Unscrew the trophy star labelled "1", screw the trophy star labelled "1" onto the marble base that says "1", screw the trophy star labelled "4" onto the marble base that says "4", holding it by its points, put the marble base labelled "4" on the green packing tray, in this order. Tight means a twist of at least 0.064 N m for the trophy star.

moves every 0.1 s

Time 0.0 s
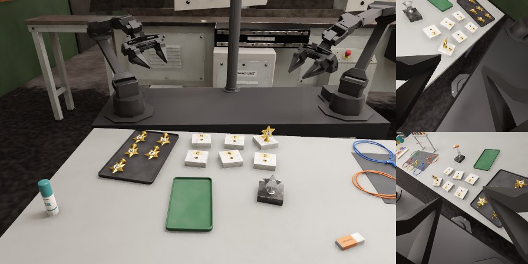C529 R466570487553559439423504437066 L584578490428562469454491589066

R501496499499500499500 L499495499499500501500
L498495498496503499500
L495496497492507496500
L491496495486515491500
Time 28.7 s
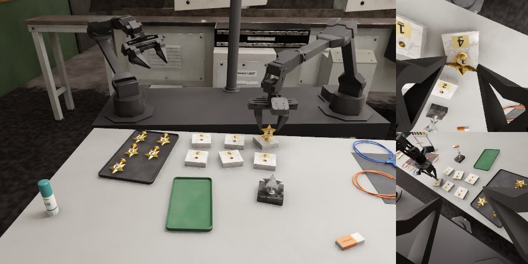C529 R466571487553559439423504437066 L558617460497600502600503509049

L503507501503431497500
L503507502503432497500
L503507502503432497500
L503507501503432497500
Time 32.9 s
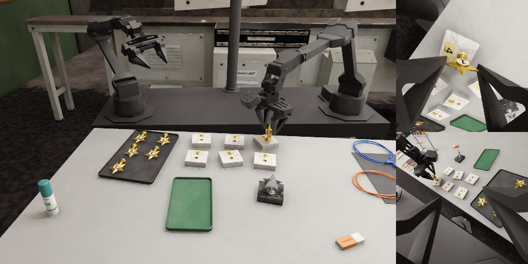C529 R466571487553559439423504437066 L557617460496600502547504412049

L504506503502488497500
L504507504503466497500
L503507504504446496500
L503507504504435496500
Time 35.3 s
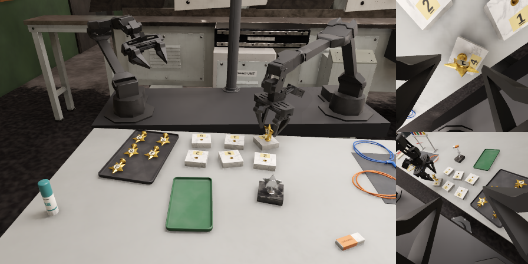C529 R466571487553559439423504437066 L558617460496600502453496588066

L495484498495554504500
L495484498494565504500
L495484498494568504500
L496485499494568504500
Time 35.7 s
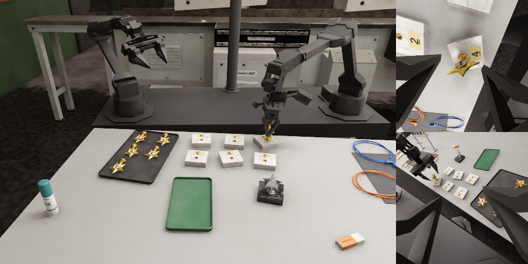C529 R466571487553559439423504437066 L557616460495600502527499596066

L496485499494568504500
L496485499494568504500
L496485499494568504500
L496485499494568503500
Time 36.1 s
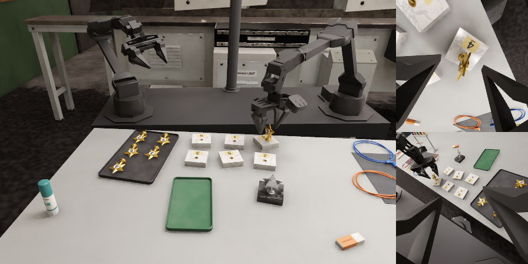C529 R466571487553559439423504437066 L557616460495600502587503550066

L497485499494568503500
L497485499494569503500
L497485498494569504500
L497485498494569504500
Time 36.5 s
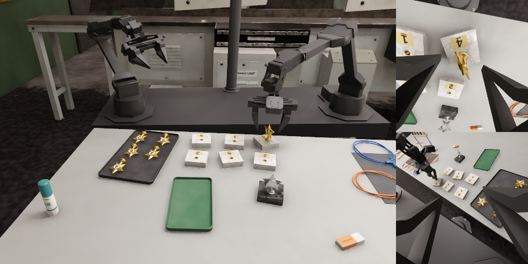C529 R466571487553559439423504437066 L557616460496600502596505473066

L497485498494568504500
L497485498494568504500
L497485498494556503500
L497485498496535503500
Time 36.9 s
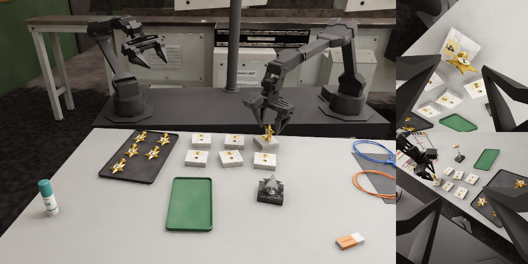C529 R466571487553559439423504437066 L557616460496600502555504416066

L497485498497516503500
hold
hold
hold
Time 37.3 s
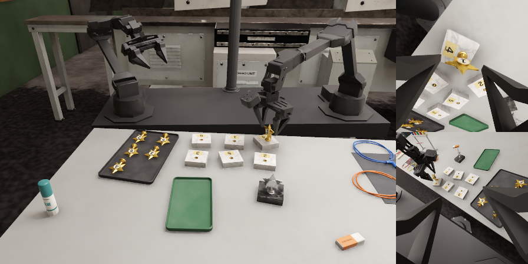C529 R466571487553559439423504437066 L557616460496600502548504412066

L497486498498501503460
L497486498498501503460
L497486498498500503460
L497486498498500503490
L498491499498500502490
L501501500500500499490
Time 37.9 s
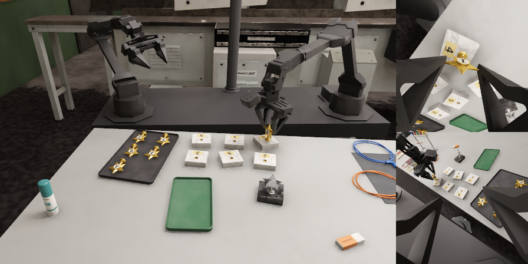C529 R466571487553559439423504437066 L557616460496600502548504412050

L502506501501488498500
L503508502502466497500
L503508502503446496500
L503507502504436496500
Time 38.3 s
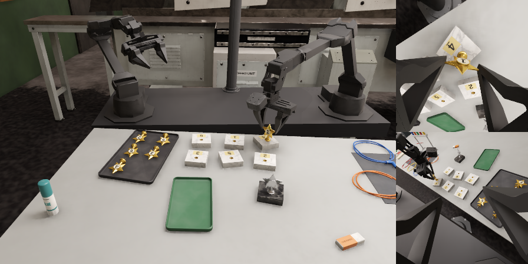C529 R466571487553559439423504437066 L557616460496600502578505437050

L503507503504433496500
L503508503504432496500
L503508503504432496500
L502507503504432496500
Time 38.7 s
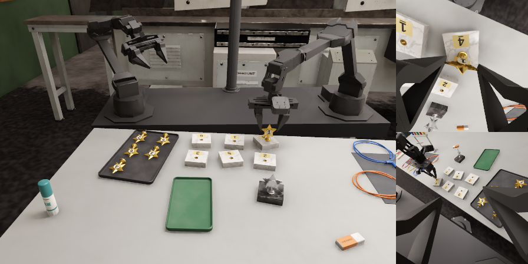C529 R466571487553559439423504437066 L558616460496600502599504510050

L502507503504432496500
L501507503504431497500
L501507503504432497500
L501508502504432497500
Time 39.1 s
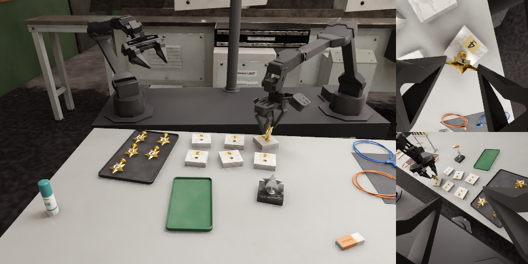C529 R466571487553559439423504437066 L558616460496600502564500577050

L501508502503432497500
L501508502503431497500
L501508502503431497500
L501508502503432497500
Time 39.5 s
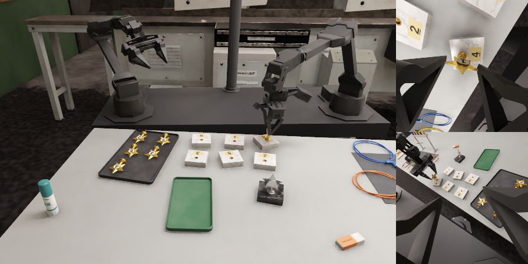C529 R466571487553559439423504437066 L558616460496600503490497599050

L499502501502444499500
L496492500500464502500
L494486498498483504516
L494485498
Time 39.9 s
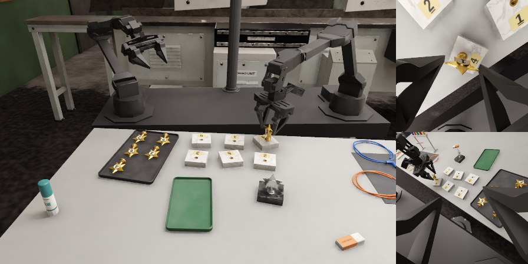C529 R466571487553559439423504437066 L557616460496600502452496587066

hold
hold
L496485499497512504500
L496486499496534504500
L497486499495554504500
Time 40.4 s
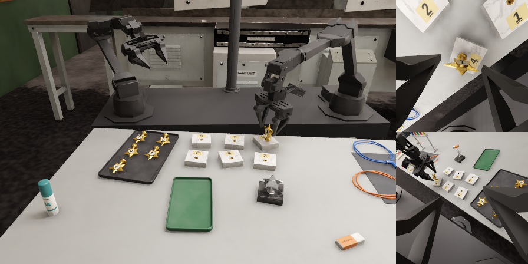C529 R466571487553559439423504437066 L557616460495600502463496593066

L497485499494565504500
L497485499494568504500
L497485499494568503500
L497485499494568503500
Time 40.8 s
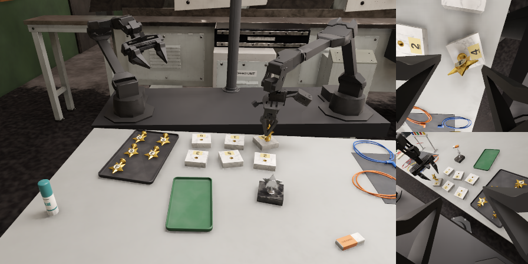C529 R466571487553559439423504437066 L557616460495600502536500593066

L498485498494568503500
L497485498494569504500
L497485498494569504500
L497485498494568504500
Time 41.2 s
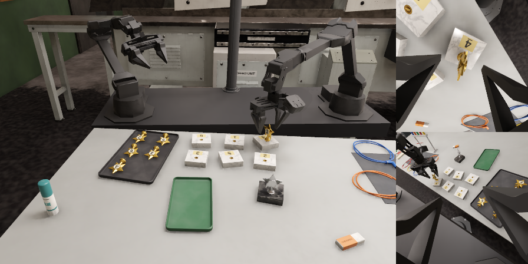C529 R466571487553559439423504437066 L557616460496600502592503540066

L497485498494568504500
L497485498494568504500
L497485498494568504500
L497485498494568504500
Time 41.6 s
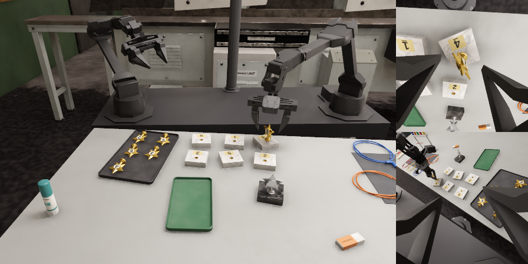C529 R466571487553559439423504437066 L557616460495600502596505473066

L497485499494568504500
L497485499494556503500
L497485499495535503500
hold
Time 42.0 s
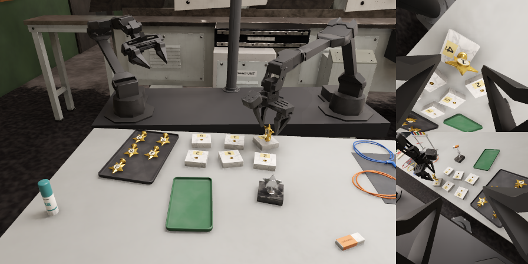C529 R466571487553559439423504437066 L557616460496600502551504414066

hold
L497485499498502503500
hold
hold
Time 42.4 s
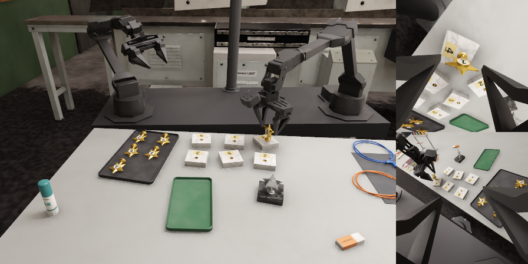C529 R466571487553559439423504437066 L557616460496600502547504412066

L497485499498501503460
L497485499498501503460
L497485499498500503460
L497485499498500503490
L499491500499500502490
L502502501500500499490
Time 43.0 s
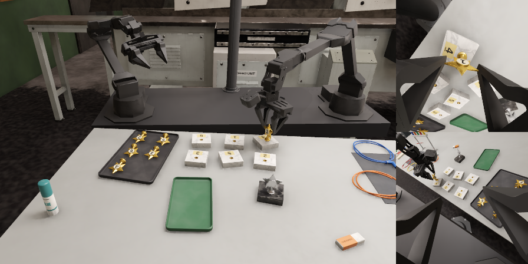C529 R466571487553559439423504437066 L557616460496600502547504412050

L503507501502488498500
L503508501503466497500
L503508501503446496500
L503507501504435496500
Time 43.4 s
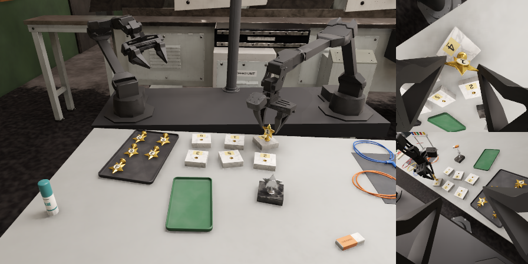C529 R466571487553559439423504437066 L557616460496600502577505437050

L503507502504432496500
L503507501504432496500
L503507501504432496500
L503507502504432496500
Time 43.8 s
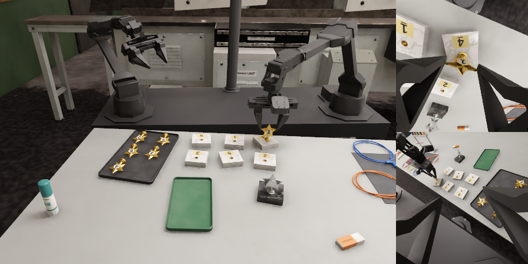C529 R466571487553559439423504437066 L557616460496600502600504499050

L503507502504431496500
L503508502504431496500
L503508501504431496500
L503508501504432496500
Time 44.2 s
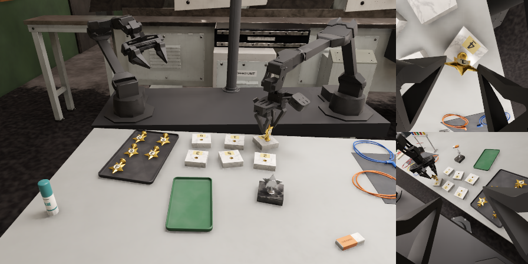C529 R466571487553559439423504437066 L557616460496600502564501577050

L503508502504432496500
L503508502504431496500
L503507502503431497500
L503507502503431497500
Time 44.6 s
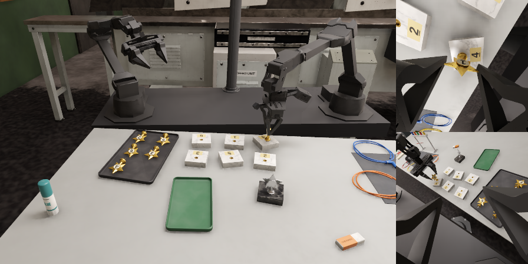C529 R466571487553559439423504437066 L558616460496600503490497599049

L501500501502443499500
L499490499500464502500
L497484498499484503517
L497483497498495504500
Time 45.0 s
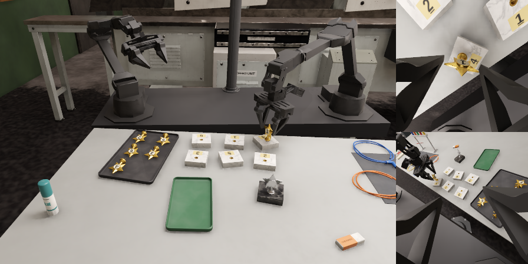C529 R466571487553559439423504437066 L557616460496600502452496588066

hold
hold
L497483497497511504500
L497483497495533504500
L497483497494554504500
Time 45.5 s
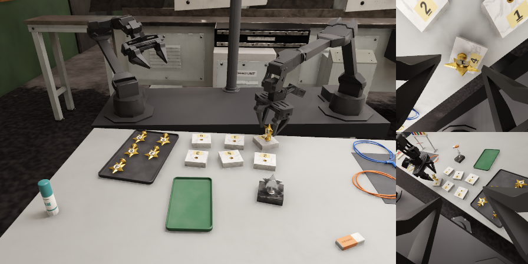C529 R466571487553559439423504437066 L557616460496600503463496593066

L496483497493565504500
L496483497493568504500
L496483498493568504500
L496483498493568504500
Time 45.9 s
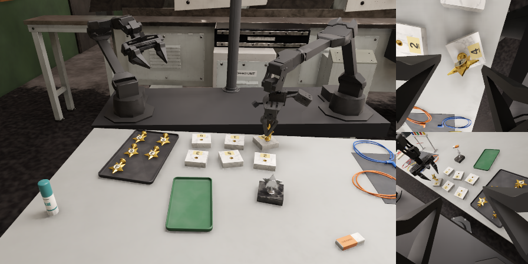C529 R466571487553559439423504437066 L557616460496600502537499593066

L496483498493568504500
L497483498493568504500
L497483498493568504500
L497484498493569504500
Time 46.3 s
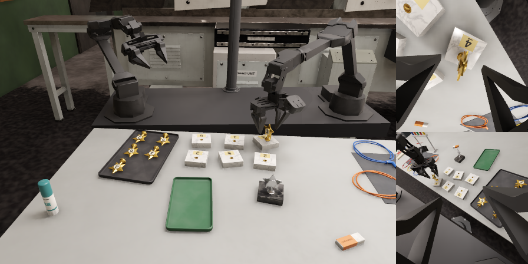C529 R466571487553559439423504437066 L557616460496600502591503541066

L497484498493569504500
L497484498493569504500
L497484498494568504500
L497484498494568504500
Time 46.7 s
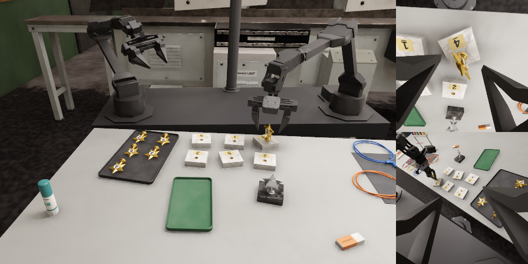C529 R466571487553559439423504437066 L557616460495600502593505463066

L497484498493568504500
L497485498494556503500
L497485498495535503500
hold
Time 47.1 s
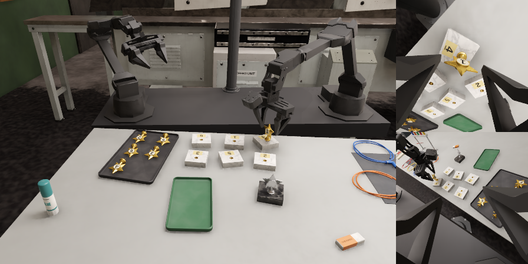C529 R466571487553559439423504437066 L557616460495600502552504414066

L497485498497506503500
hold
hold
L497485499498501503460
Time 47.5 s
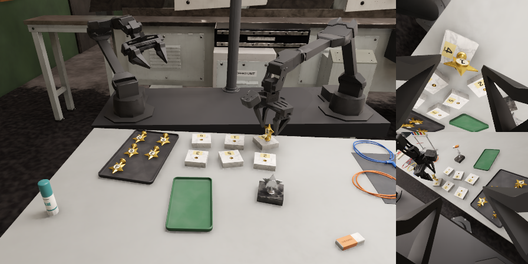C529 R466571487553559439423504437066 L557616460495600502547504412066

L497485499498501503460
L497485499498500503460
L497485498498500503490
L498491499499500502490
L500501500500500499490
L501507501502488498500
